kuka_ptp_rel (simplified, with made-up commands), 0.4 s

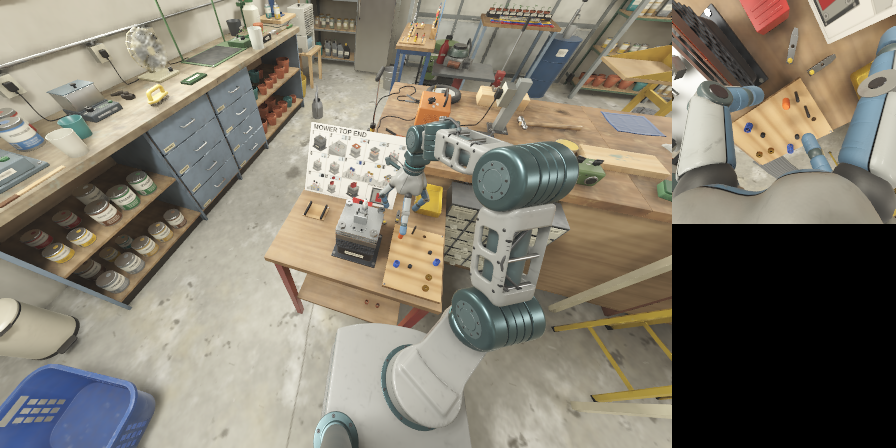R joints 41 -61 25 93 0 62 109, 572 35 156, 0 0 -100, 2 -100 0, 78, tips 0 -47 157, 124 0 138, 0 50 158, -124 0 138. Torso joints 579. Base. Camera 13 175 747, 60 10 -80, 16 -99 0

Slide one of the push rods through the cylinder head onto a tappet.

PTP_REL {A1 4.60, A2 -1.72, A3 5.60, A4 -1.08, A5 -0.19, A6 -4.15, A7 -9.03}
GRIP(47.2)
SET_thumb({thumb_x 0.0, thumb_y 9.4, thumb_z 0.1})
SET_middle({middle_x 0.0, middle_y -15.0, middle_z 0.1})
